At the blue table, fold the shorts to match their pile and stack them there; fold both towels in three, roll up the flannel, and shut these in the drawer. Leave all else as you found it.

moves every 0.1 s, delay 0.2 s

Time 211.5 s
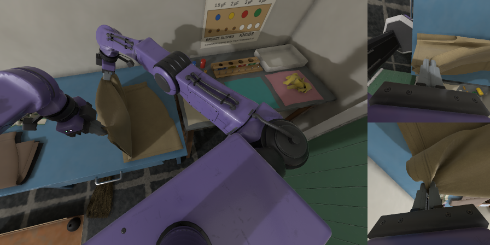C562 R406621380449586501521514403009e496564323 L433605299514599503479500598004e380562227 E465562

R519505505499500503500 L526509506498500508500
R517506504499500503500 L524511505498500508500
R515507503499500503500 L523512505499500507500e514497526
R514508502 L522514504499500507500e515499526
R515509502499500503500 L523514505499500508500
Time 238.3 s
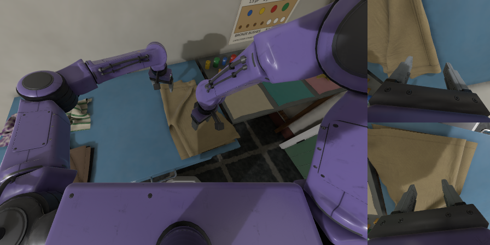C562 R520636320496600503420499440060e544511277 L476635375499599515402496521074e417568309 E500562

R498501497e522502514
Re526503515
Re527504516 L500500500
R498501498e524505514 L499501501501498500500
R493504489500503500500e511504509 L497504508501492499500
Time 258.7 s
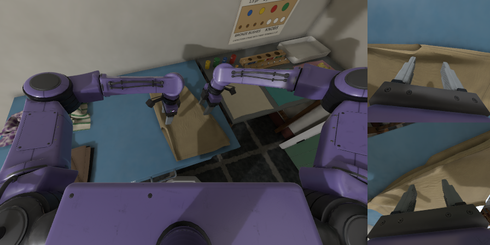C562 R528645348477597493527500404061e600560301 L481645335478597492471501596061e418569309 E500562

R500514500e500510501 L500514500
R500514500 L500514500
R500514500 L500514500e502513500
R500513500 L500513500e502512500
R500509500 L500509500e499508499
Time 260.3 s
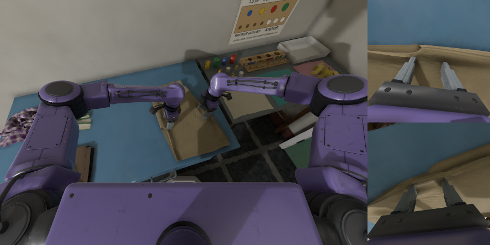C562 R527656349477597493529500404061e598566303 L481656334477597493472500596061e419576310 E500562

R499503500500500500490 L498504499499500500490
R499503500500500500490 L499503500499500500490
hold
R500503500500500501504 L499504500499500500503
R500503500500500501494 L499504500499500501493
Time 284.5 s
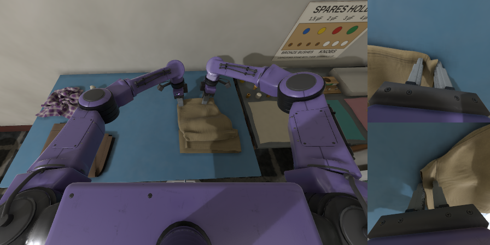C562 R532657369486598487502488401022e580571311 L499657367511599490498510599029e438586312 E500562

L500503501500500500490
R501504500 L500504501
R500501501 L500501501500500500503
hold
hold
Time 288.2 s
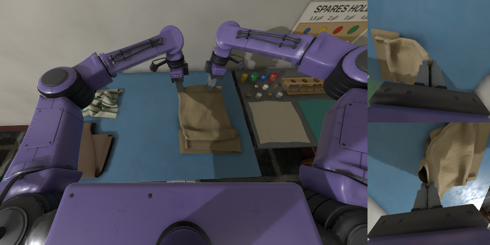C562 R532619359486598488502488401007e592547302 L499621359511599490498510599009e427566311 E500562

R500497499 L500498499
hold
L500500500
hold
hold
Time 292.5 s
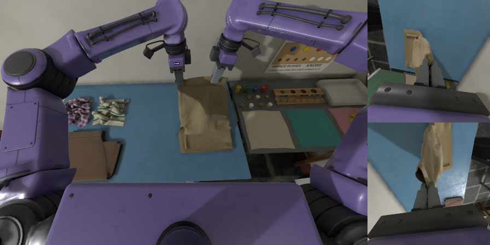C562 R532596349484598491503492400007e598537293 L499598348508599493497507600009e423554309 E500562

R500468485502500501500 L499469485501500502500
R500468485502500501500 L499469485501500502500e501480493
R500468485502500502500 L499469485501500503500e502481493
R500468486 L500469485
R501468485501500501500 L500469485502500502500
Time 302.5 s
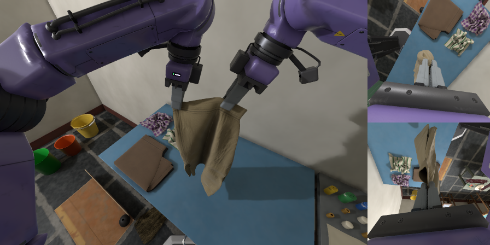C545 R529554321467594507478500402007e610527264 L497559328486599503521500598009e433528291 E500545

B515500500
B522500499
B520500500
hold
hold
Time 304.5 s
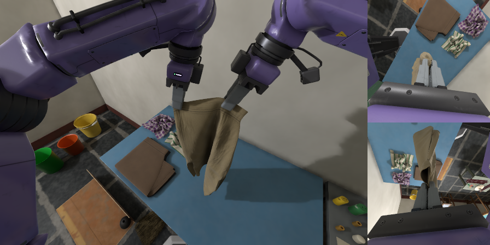C545 R530554321467594508478500402007e609527264 L498559328486599503521500598009e433528290 E500545

hold
hold
hold
hold
hold
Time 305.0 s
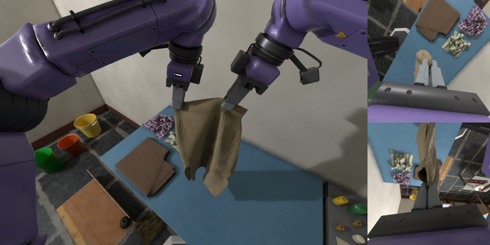C545 R530554321467594508478500402007e609527264 L498559328486599503521500598009e433528290 E500545

hold
hold
hold
hold
hold
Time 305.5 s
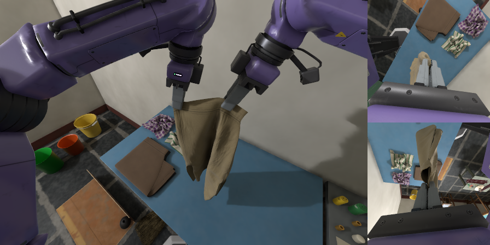C545 R530554321467594508478500402007e609527264 L498559328486599503521500598009e433528290 E500545

hold
hold
hold
hold
hold
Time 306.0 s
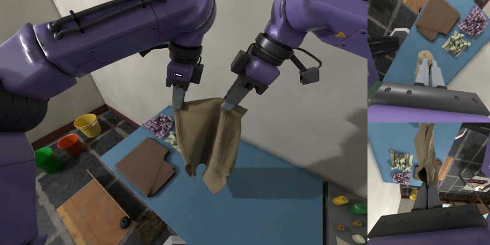C545 R530554321467594508478500402007e609527264 L498559328486599503521500598009e433528290 E500545

hold
hold
hold
hold
hold
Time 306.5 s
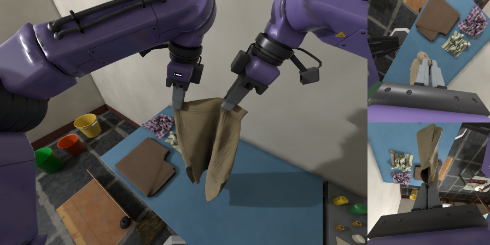C545 R530554321467594508478500402007e609527264 L498559328486599503521500598009e433528290 E500545

hold
hold
hold
hold
hold
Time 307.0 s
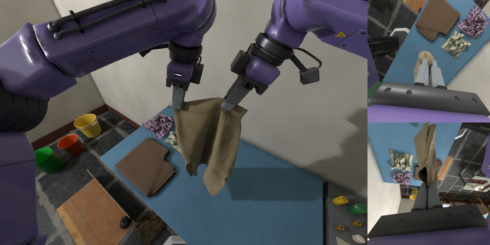C545 R530554321467594508478500402007e609527264 L498559328486599503521500598009e433528290 E500545

hold
hold
hold
hold
hold
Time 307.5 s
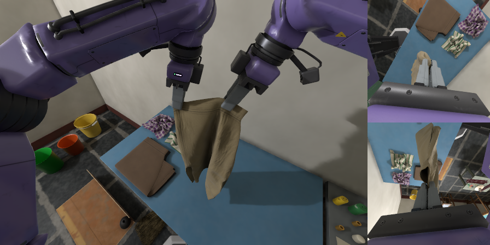C545 R530554321467594508478500402007e609527264 L498559328486599503521500598009e433528290 E500545

hold
hold
hold
hold
hold
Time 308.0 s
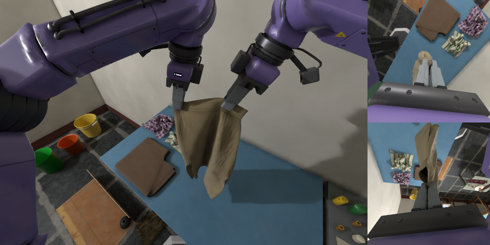C545 R530554321467594508478500402007e609527264 L498559328486599503521500598009e433528290 E500545

hold
hold
hold
hold
hold
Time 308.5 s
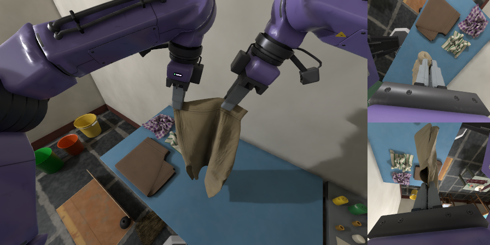C545 R530554321467594508478500402007e609527264 L498559328486599503521500598009e433528290 E500545

hold
hold
hold
hold
hold
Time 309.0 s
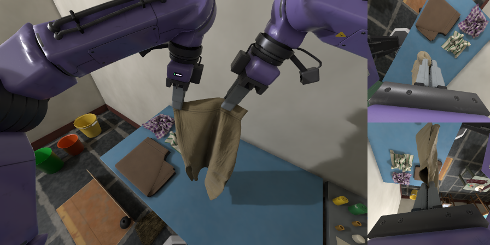C545 R530554321467594508478500402007e609527264 L498559328486599503521500598009e433528290 E500545

hold
hold
hold
hold
hold
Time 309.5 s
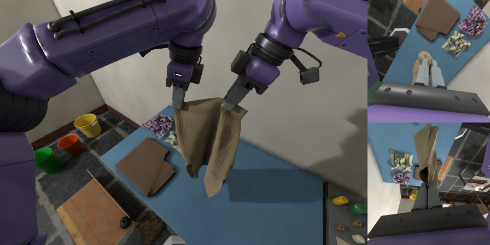C545 R530554321467594508478500402007e609527264 L498559328486599503521500598009e433528290 E500545

hold
hold
hold
hold
hold
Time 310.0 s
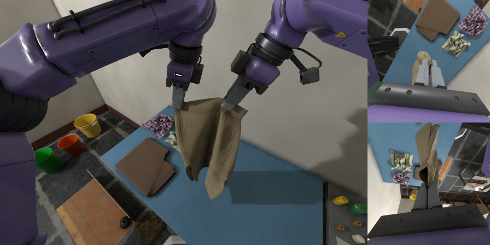C545 R530554321467594508478500402007e609527264 L498559328486599503521500598009e433528290 E500545

hold
hold
hold
hold
hold
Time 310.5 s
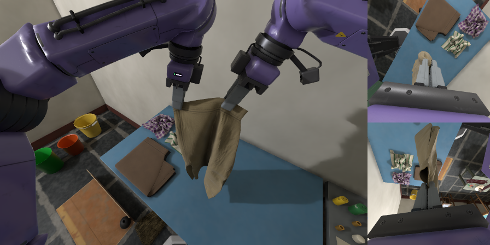C545 R530554321467594508478500402007e609527264 L498559328486599503521500598009e433528290 E500545

hold
hold
hold
hold
hold
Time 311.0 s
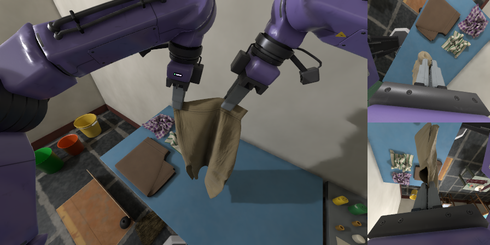C545 R530554321467594508478500402007e609527264 L498559328486599503521500598009e433528290 E500545

hold
hold
hold
hold
hold
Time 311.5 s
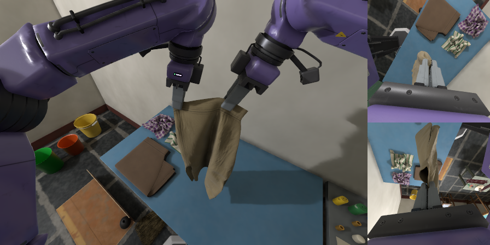C545 R530554321467594508478500402007e609527264 L498559328486599503521500598009e433528290 E500545

R501499499499500498500 L499500500500500499500
R501499499499500495500 L500500500
R502499499498500493500 L500500499499500498500
R501500499499500492500 L500500499499500498500
R502500499498500492500 L499500499499500498500
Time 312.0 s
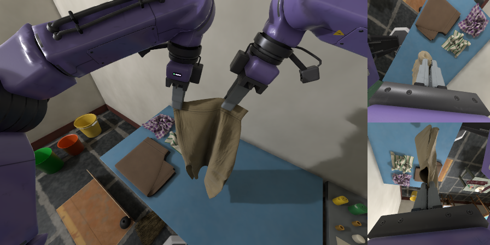C545 R530554321470595507478500402007e608526265 L498559328487599503521500598009e432528290 E500545

R502500499498500492500 L500500500500500498500
R503499499498499492500 L500500500500500498500
R502499499498499492500 L500500500500500498500
R502499500499500492500 L500500500499500498500
R502500499498500492500 L500500499499500498500
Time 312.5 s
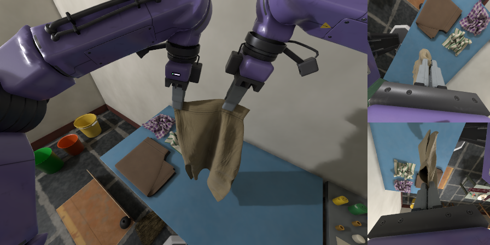C545 R531554320481598504478500402007e603522265 L498559328490600502521500598009e431529291 E500545

R503500499499500492500 L500500499499500498500
R503499499498500492500 L500500499500500498500
R502499499498500492500 L500500500500500498500
R502499499498500492500 L500500500500500498500
R502500499498499492500 L499500500499500498500
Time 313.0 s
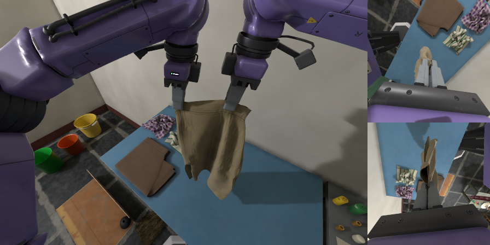C545 R532554320492600502478500402007e598519266 L498559327494600501521500598009e430530291 E500545

R503500499499499492500 L499501500499500498500
R502500499499500494500
hold
hold
hold
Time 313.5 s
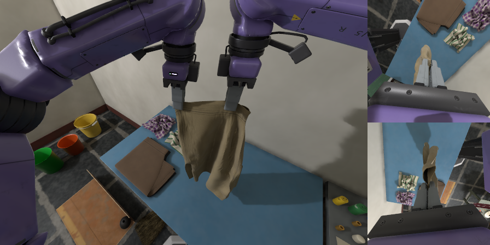C545 R532555320502600499478500402007e593516266 L499560327497600500521501598009e429531292 E500545

hold
R501499500
hold
hold
hold
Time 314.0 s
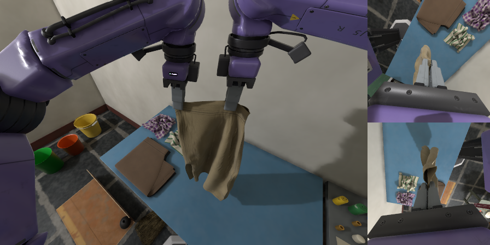C545 R532555320503600499478500402007e592516266 L499560327497600500521501598009e429531292 E500545

hold
hold
B500500497
B500500488
B500500474
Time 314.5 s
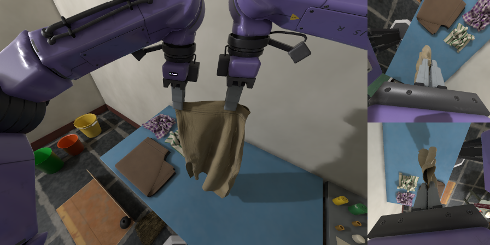C545 R532555320503600499478500402007e592516266 L499560327497600500521501598009e429531292 E500545

R503499499 L501499500 B500500459
B500500446
B500500436
L502500499 B500500427
R502499499 L500500499501501500500 B500500421
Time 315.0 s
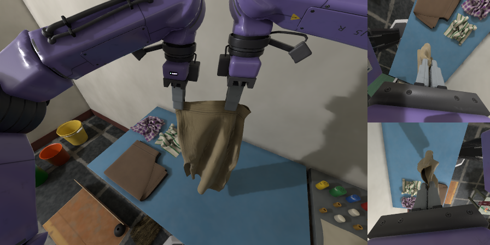C545 R533555320503600499478500402007e592516268 L499559328497600500521501598009e428531290 E500545

B500500417
B500500417
B500500418
B500500422
B500500429
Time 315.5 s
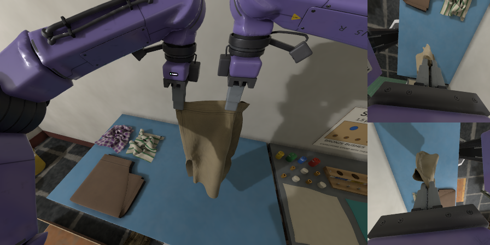C545 R533555320503600499478500402007e591516268 L499559327497600501522500598009e427531290 E500545

B500500438
B500500450
B500500462
L497500500 B500500476
R498499500500500499500
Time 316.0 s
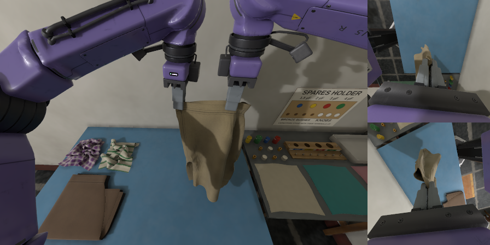C545 R533555320503600499478500402007e592516267 L499559327497600501522500598009e427531291 E500545

L496500500500499500500
hold
R499500500
hold
hold
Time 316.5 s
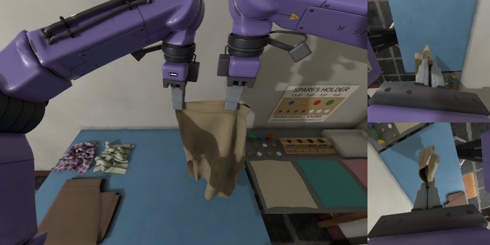C545 R532554320503600499479500402007e592516266 L499560327497600501521500598009e429531292 E500545

hold
hold
R500499500
hold
hold
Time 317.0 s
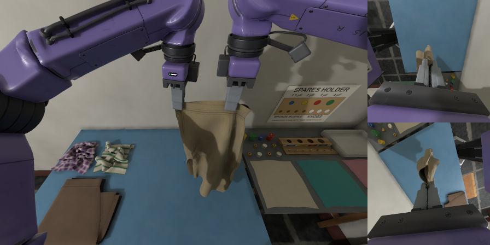C545 R532555320503600499479500402007e592516266 L498560327497600501521500598009e428531292 E500545

hold
R500500500 L500500500
hold
hold
R500499499
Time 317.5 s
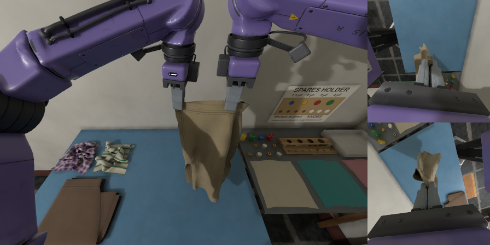C545 R532555320504600499479500402007e592516266 L498560327497600501521500598009e428531292 E500545

hold
hold
L500499499
hold
hold
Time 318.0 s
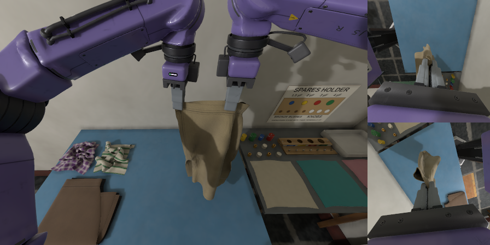C545 R532555320504600499479500402007e592516266 L499560327497600501521500598009e428531292 E500545

hold
hold
hold
hold
hold
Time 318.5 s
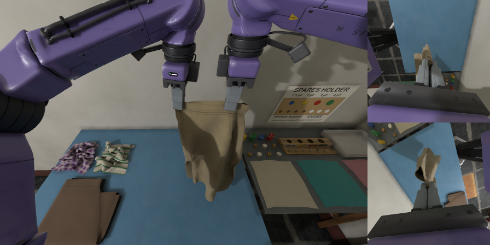C545 R532555320503600499479500402007e592516266 L499559327497600501521500598009e428531292 E500545

hold
hold
hold
hold
hold
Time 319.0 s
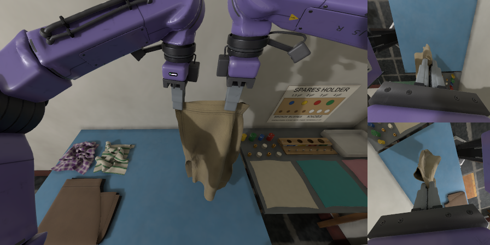C545 R532555320503600499479500402007e592516266 L499559327497600501521500598009e428531292 E500545

hold
hold
hold
hold
hold
